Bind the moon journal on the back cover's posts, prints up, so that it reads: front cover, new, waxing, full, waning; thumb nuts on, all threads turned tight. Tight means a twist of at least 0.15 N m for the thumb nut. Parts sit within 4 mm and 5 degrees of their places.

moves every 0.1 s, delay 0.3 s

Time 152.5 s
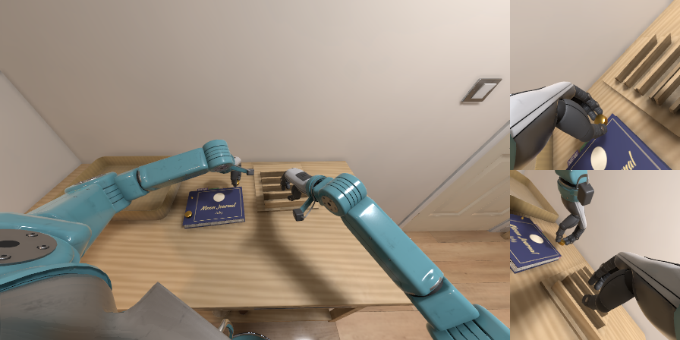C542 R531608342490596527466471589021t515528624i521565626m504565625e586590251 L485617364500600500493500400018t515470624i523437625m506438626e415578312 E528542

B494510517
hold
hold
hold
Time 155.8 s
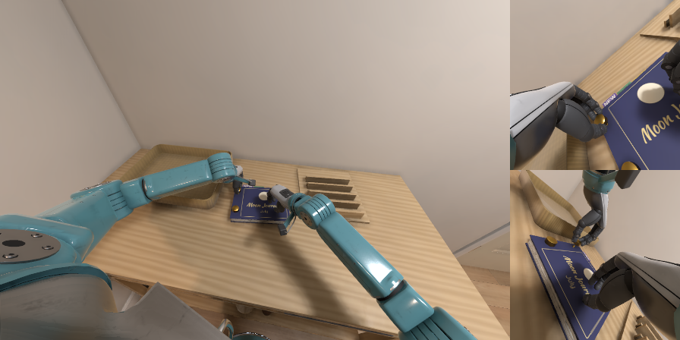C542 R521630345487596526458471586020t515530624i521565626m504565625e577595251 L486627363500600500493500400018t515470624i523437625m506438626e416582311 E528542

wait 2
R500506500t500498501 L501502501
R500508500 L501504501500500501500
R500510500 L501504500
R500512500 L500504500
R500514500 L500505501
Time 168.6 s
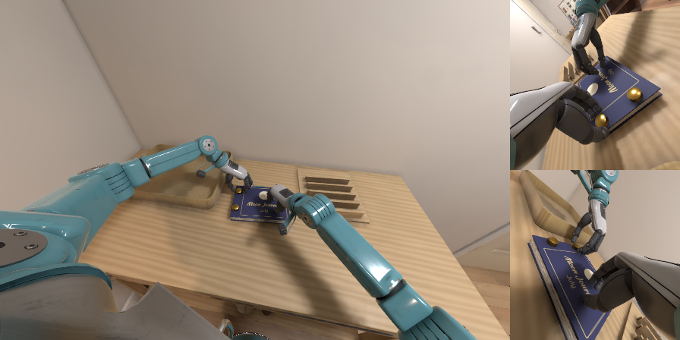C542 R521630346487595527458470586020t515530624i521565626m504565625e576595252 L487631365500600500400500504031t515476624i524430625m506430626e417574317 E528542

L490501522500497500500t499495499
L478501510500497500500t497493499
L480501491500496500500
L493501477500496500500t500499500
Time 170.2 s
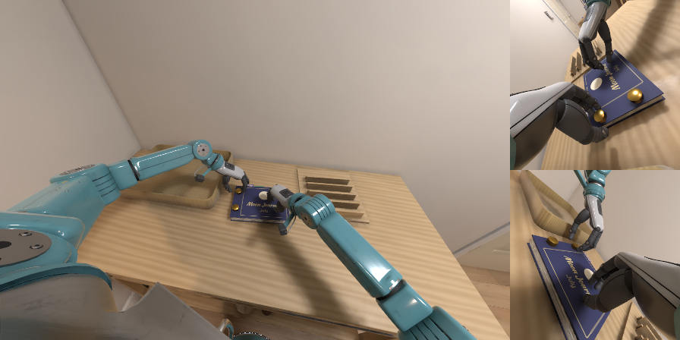C542 R521630346487595527458470586020t516530624i521565626m504565625e576595252 L484631365500600500401500486033t515476624i524426626m506430626e410572314 E528542

Rt502483503 L486500521500496499500t497496499
L477501506500497499500t496494499
L483502486500497500500
L498501476500496500500t500499500
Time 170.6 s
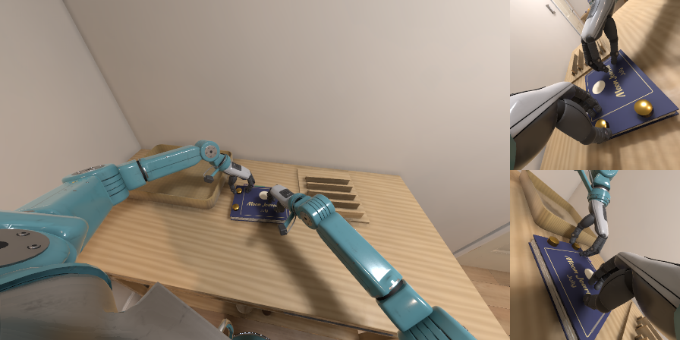C542 R521630346487595527458470586019t515530623i521565626m504565625e576595252 L490631365499600500402499481036t519481625i524431625m506430626e415574316 E528542

L507502487499497501500
L509503505499497501500i499504499
L507502511i500501500m501504499
hold
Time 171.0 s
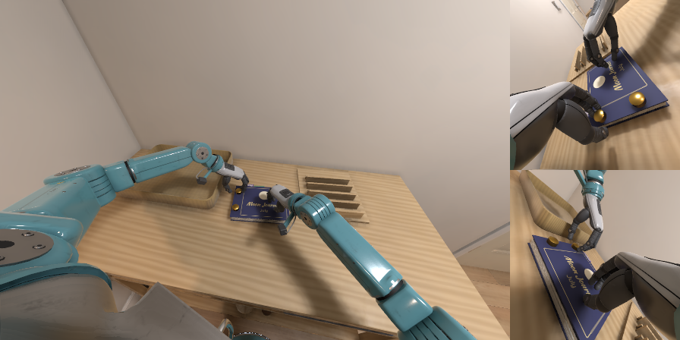C542 R521630346487595527458470586020t516530624i521565626m504565625e576595252 L484631364500600501403500475034t515476624i524427626m506428626e408572312 E528542

Lm500500499
Rt501483503
L500502502500498500500m500499500
L500503501500483500500
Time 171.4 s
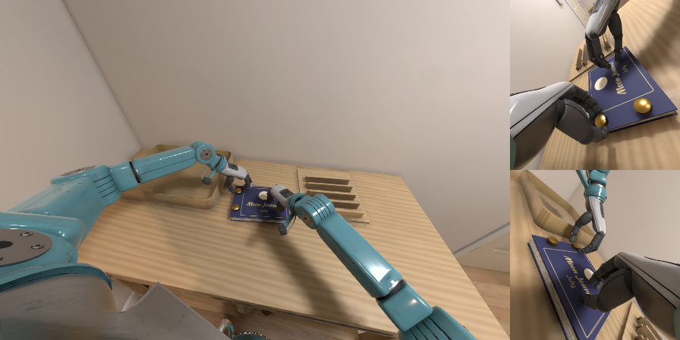C542 R521630346487595527458470586020t515530624i521565626m504565625e576595252 L487631365499600500404499472030t515476624i524430626m507431625e411573314 E528542

L500503501500466500500e492511488
L500502501500457500500
Rt501483502 L501501502500456499500
L501501503501470499500i500499500
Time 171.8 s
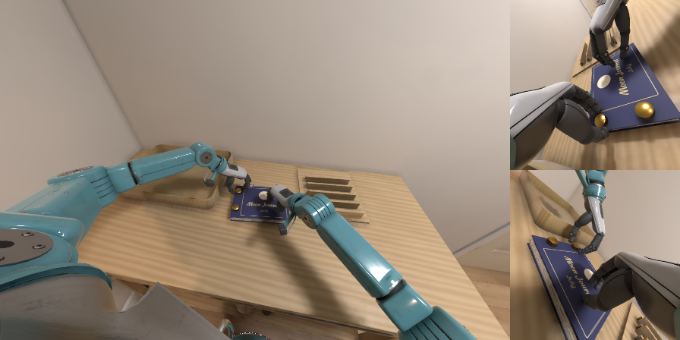C542 R521630346487595527458470586020t515530624i521565626m504565625e576595252 L487631365499600500410499457031t515476624i524431626m507430625e410572313 E528542

hold
hold
Rt501483502
L500501501499498500500
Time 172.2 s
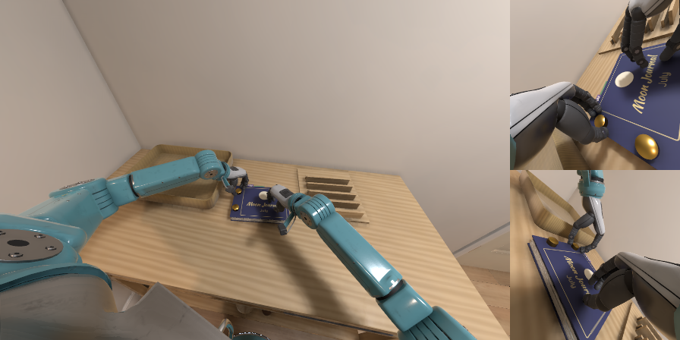C542 R521630346487595527458470586020t515530624i521565626m504565625e576595252 L487631365500600501442501419031t515476624i524430626m507430625e410579309 E528542

L500501501499483500500
L500502501500466500500
L500502501500457500500
L501501502500456500500
L500501502500470501500
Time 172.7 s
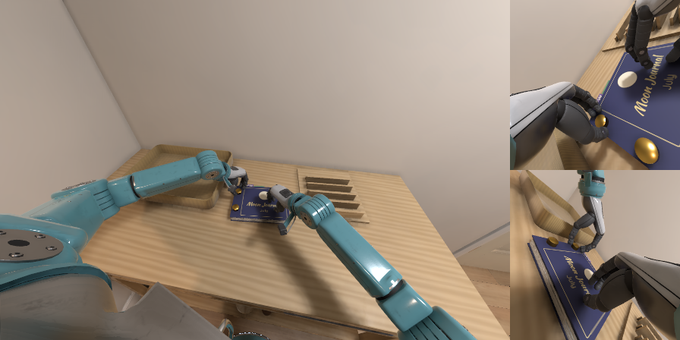C542 R521630346487595527458470586020t515530624i521565626m504565625e576595252 L487631365500600500450500413031t515476624i524430626m507430625e411580309 E528542

Rt501483502
hold
L501502501500500500500
hold
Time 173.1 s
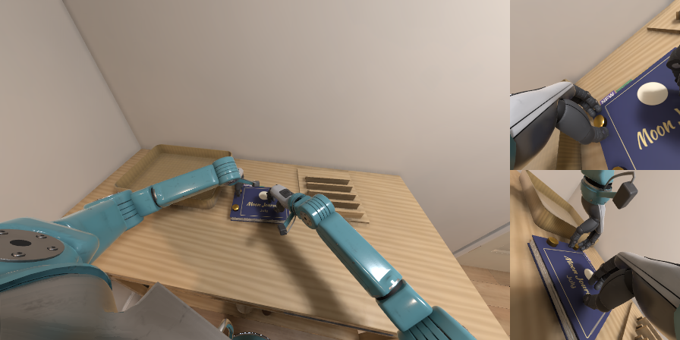C542 R521630346487595527458470586020t515530624i521565626m504565625e576595252 L487631365500600500504500400031t515476624i524430626m507430625e421589309 E528542

Lt500498500i500503500m500502500
Lt500495500i500506500m500505500
L501501501
L501501500500501500500t500495500i500506500m500505500
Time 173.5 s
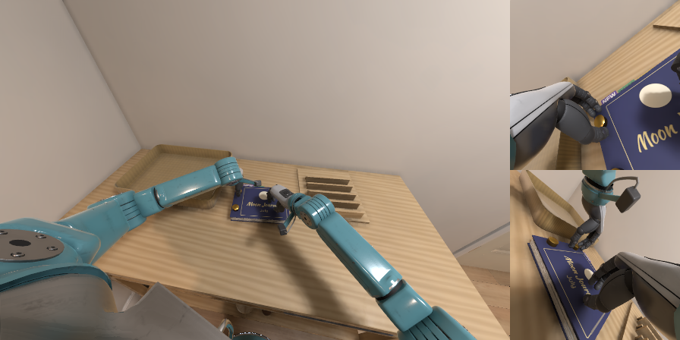C542 R521630346487595527458470586020t515530624i521565626m504565625e576595252 L487631365500600500506500400031t515476624i524430626m507430625e422589309 E528542

Lt500501500i500506500m500505500
L500502502i500506500m500505500
L500502502499501500500t500499500i500502500m500501500
L500502501499502500500t501486497i499505498m499504498
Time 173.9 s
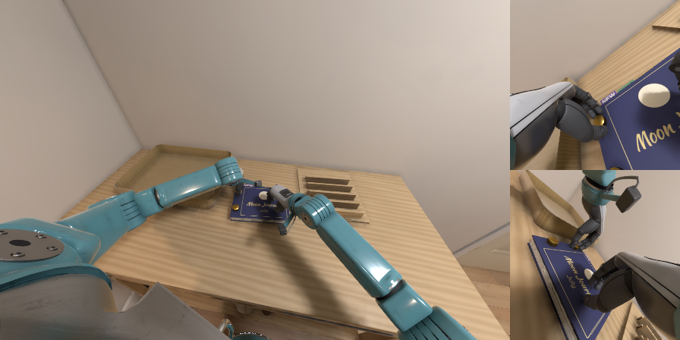C542 R521630346487595527458470586020t515530624i521565626m504565625e576595252 L487631365500600500505500400022t515472625i524436626m507435625e422589309 E528542

L500502501500503500500t503474492i497511496m499510495
L500502501500510500500t504466486i497516493m499516492
L500501501500517500500t503473490i497513495m499512494
L500501501500521500500t502477491i498512495m500511495
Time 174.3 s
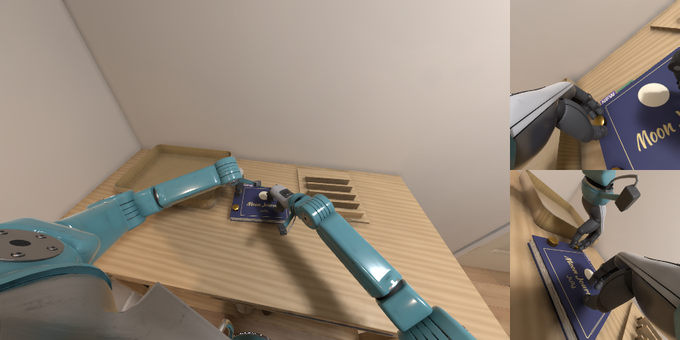C542 R521630346487595527458470586020t515530624i521565626m504565625e576595252 L487631365500600500503500400019t515472625i524439626m507437625e422589309 E528542

L500501502500522500500t502474490i497513495m500513495
L500501502499522500500t502471488i497515494m500514494
L500501502499521500500t502469487m499515493
Rt501484503 L500501502500514500500t502471488i497514494m499514493
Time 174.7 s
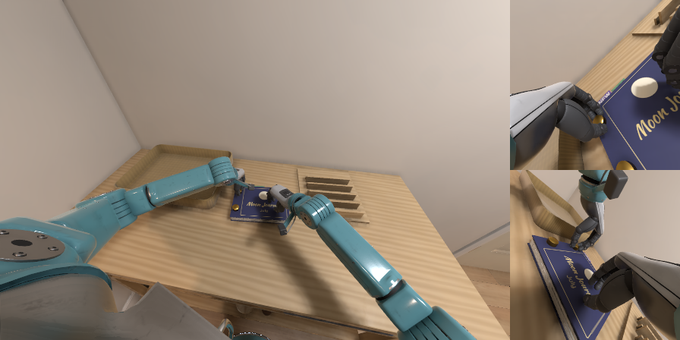C542 R521630346487595527458470586020t515530624i521565626m504565625e576595252 L487631365500600501482500402016t516470624i524440625m506438625e417586308 E528542

Lt502470488
Lt502469487i497515494
Lt502471488i498514494m499513494
L500501502500502500500t501475490i498512495m500511495
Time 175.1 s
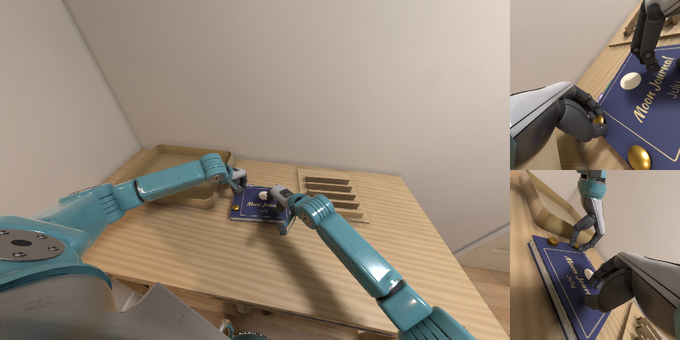C542 R521630346487595527458470586020t515530624i521565626m504565625e576595252 L487632365500600500455500410016t516470624i524441625m506438625e412582308 E528542

L499501501500514500500t501472489i498513495m500513495
L499501501499528500500t501469486i497514494m500514493
Rt501483502 L499501501499536500500t501472489i497513495m499513494
L500501502499536500500t502469487i497515494m499515493
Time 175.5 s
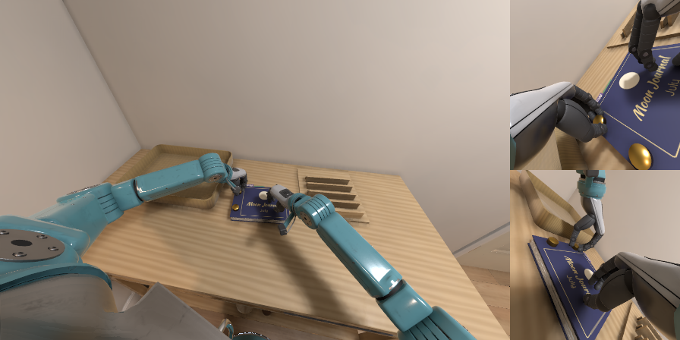C542 R521630346487595527458470586020t515530624i521565626m504565625e576595252 L487632365499600501452500412016t516470624i524441625m506438625e412582308 E528542

L500501502500524499500
hold
Lt501469487i496514494
hold
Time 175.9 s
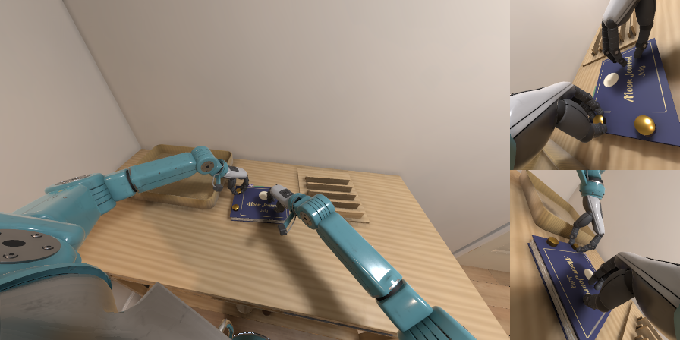C542 R521630346487595527458470586020t515530624i521565626m504565625e576595252 L487632364499600500417499445015t516469624i525441625m506438625e409576310 E528542

L500501502499502500500
L500501502500513500500
L500501502500525501500
L500501502500532501500
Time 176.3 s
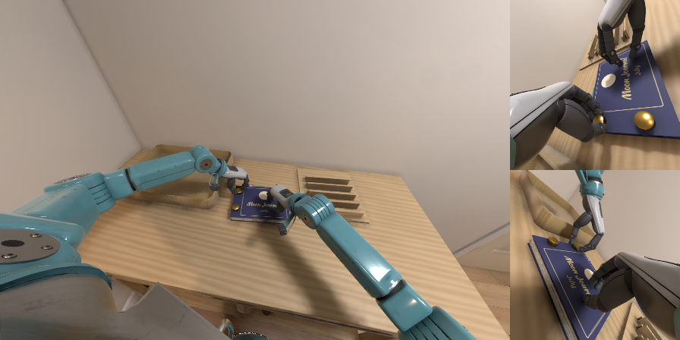C542 R521630346487595527458470586020t515530624i521565626m504565625e576595252 L487632364500600500415500448015t516469624i524440625m506438625e409575311 E528542

L500501502500532500500
L500501502500522499500t499470487
hold
Lt496469487i498516494
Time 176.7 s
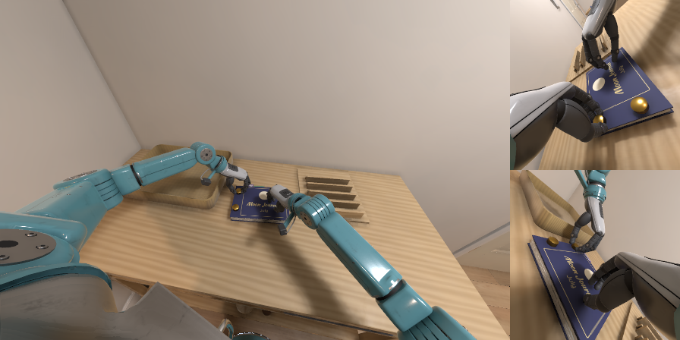C542 R521630346487595527458470586020t515530624i521565626m504565625e576595252 L487632364499600500403500475016t517469624i524440625m506438625e412575313 E528542

Rt502483502
L500501501499502500500
L500501501499511501500
L500501502500520501500
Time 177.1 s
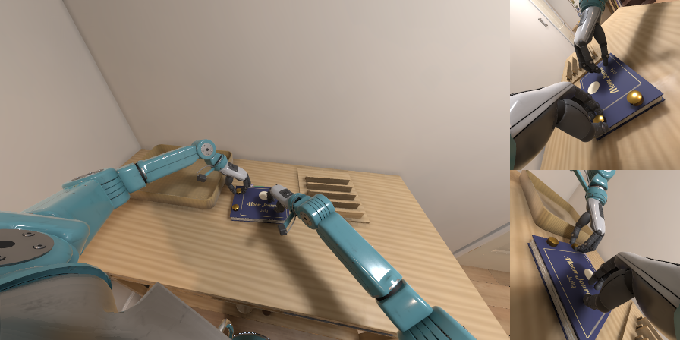C542 R521630346487595527458470586020t515530624i521565626m504565625e576595252 L487632364500600501400500494015t518469624i524440625m506438625e415576314 E528542

L500501502500525500500t495470487i496513495
L500501502500525500500
L500501502500517500500
Rt502483503
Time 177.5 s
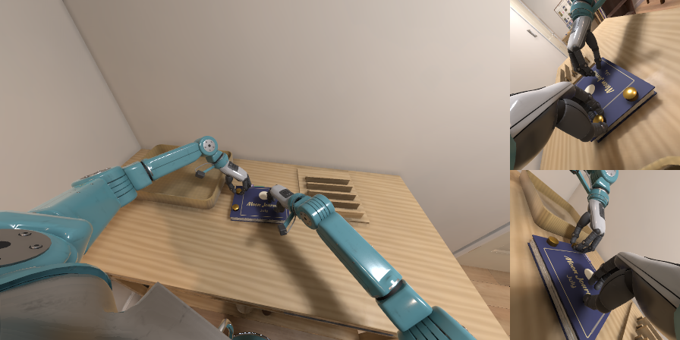C542 R521630346487595527458470586020t515530623i521565626m504565625e576595252 L487632364500600500401500513014t518469624i525441625m506438625e418576316 E528542

L500501502500502500500
hold
Lt497476491i498511496m500511495
Lt497490497i499504498m500505498
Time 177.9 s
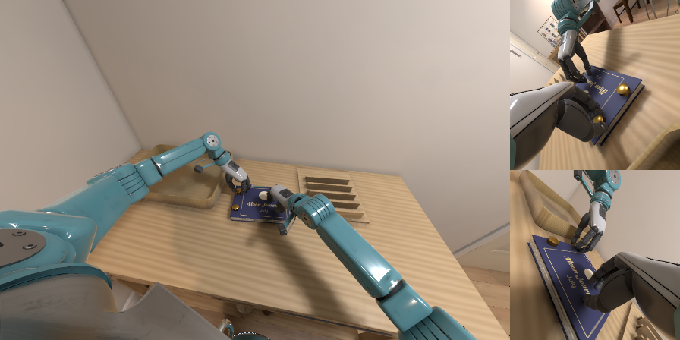C542 R521630346487595527458470586020t515530623i521565626m504565625e576595252 L487632364500600500405500532015t518469624i524441625m506438625e424576319 E528542

Lt500501500i500499500m500499500
Li500499500m500499500
Lt499502500i500499500m500498500
L500501502t499502500i500498500m500498500
Lt499504500i500494500m500495500
Lt498506500i500492500m500494500
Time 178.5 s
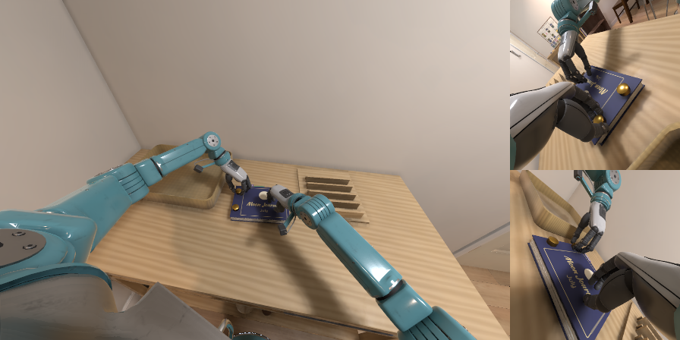C542 R521630346487595527458470586020t515530624i521565626m504565625e576595252 L487631364500600500405500532018t519471624i524439625m506437625e424576319 E528542

Lt497504500m500496500
Li500497500
hold
hold
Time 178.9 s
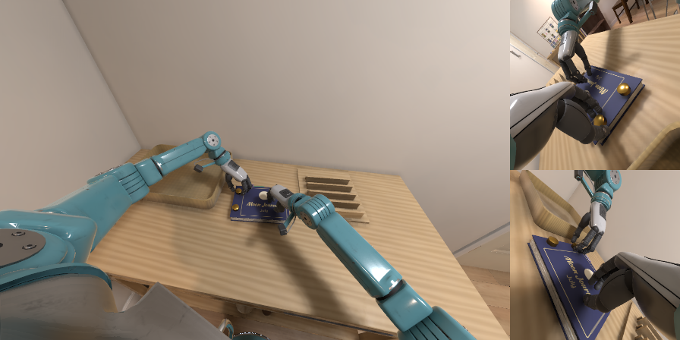C542 R521630346487595527458470586020t515530624i521565626m504565625e576595252 L487631364500600500405500532030t517476624i524432625m506431625e424576319 E528542

L500502502499482500500
L501502503499464500500
Rt501483503 L500501503500456500500
L500501502500456500500e470492487
L500501501500457500500
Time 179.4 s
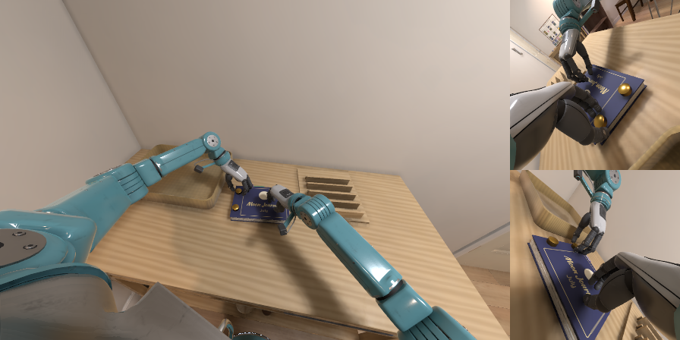C542 R521630346487595527458470586020t515530624i521565626m504565625e576595252 L487632364500600500403500523032t515477624i524430625m506430625e422576318 E528542

Rt502484503 L501501500500458499500
L501502501500457499500
L501501502500456499500
Rt501483502 L500501503500455500500
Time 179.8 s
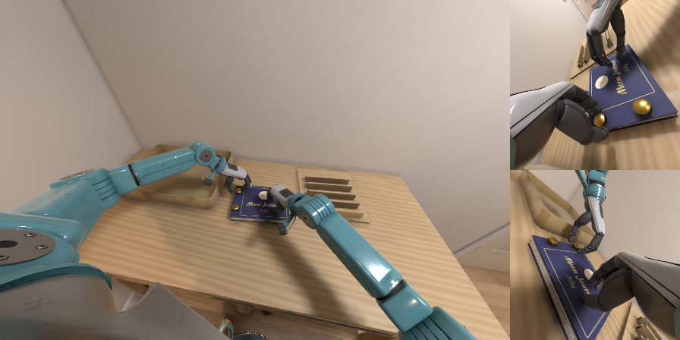C542 R521630346487595527458470585020t515530624i521565626m504565625e576595252 L487631365499600500408499460032t515477624i524430625m506430625e410574312 E528542

L500501503500455500500
L500501502500455500500
L500501502500457500500
L500502502500471501500
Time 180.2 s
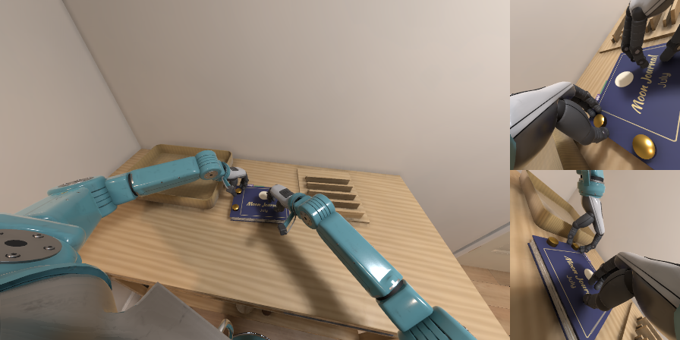C542 R521630346487595527458470586019t515530624i521565626m504565625e576595252 L487631365500600500449500414032t515477624i524430625m506430625e410578310 E528542

Rt501483502
hold
Rt501482502 L499501501500500500500
L500501501
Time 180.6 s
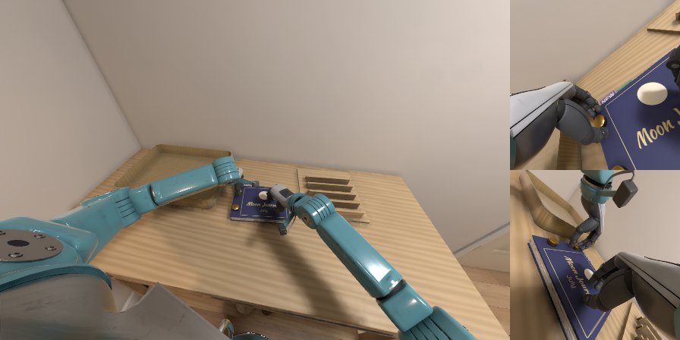C542 R521630346487595527458470586020t515530624i521565626m504565625e576595252 L487631365501600500504500400032t515477624i524430625m506430625e420587310 E528542

hold
Lt500497500i500502500m501502500
L501502502t500495500i500505500m501504500
Lt500495500m500504500
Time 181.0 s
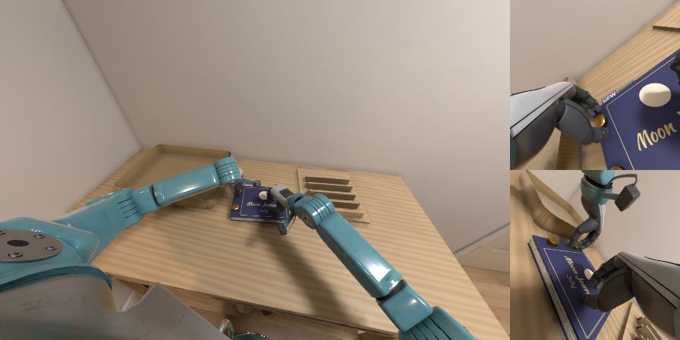C542 R521630346487595527458470586020t515530624i521565626m504565625e576595252 L487631365500600501505501400032t515477624i524430625m506430625e421588310 E528542

L501502502499501500500t500495500i500505500m500505500
Lt500499500i500505500m500505500
Lt500501500i500505500m500505500
L500501501500501501500i500505500m499500500
Lt500499500i500501500m500501500
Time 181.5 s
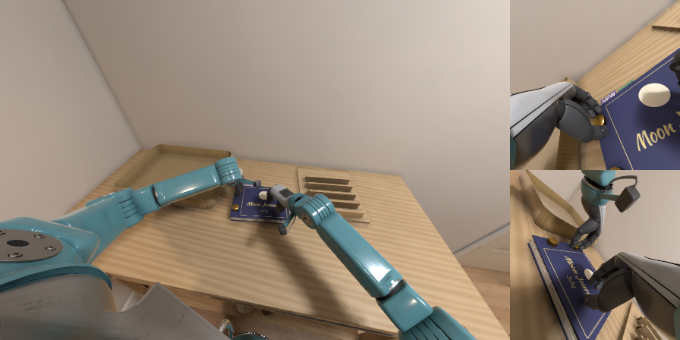C542 R521630346487595527458470586020t515530624i521565626m504565625e576595252 L487631365500600500505500400023t515472624i524435625m506434625e421588310 E528542

L500502501500503500500t501487497i499505498m500505498
L500502501499510500500t502477493i498510496m500511496
L500501501499518500500t502479494
L500501501500521500500t501478492i498511496m499511495
